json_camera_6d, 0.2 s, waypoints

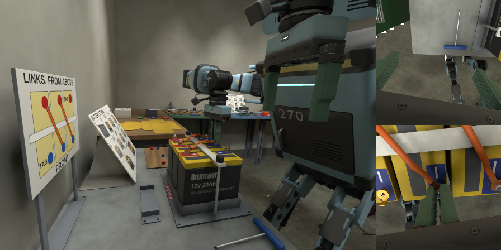R 102 46 659, -4 98 18, -42 -18 89, 8. L 168 -28 292, -4 98 19, -11 -19 98, 110. Base. Camera 352, 5 -98 -19
{"right": {"position": [0.102, 0.046, 0.659], "rotation": [-0.908, 0.037, -0.417, -0.416, -0.185, 0.890], "gripper": 0.008}, "left": {"position": [0.168, -0.028, 0.292], "rotation": [-0.993, -0.022, -0.113, -0.106, -0.194, 0.975], "gripper": 0.110}, "base": [0.000, 0.000, 0.000]}

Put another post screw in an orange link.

{"right": {"position": [0.101, 0.048, 0.659], "rotation": [-0.908, 0.036, -0.417, -0.416, -0.185, 0.890], "gripper": 0.000}, "left": {"position": [0.168, -0.028, 0.293], "rotation": [-0.993, -0.022, -0.113, -0.106, -0.194, 0.975], "gripper": 0.110}, "base": [0.000, 0.000, 0.000]}
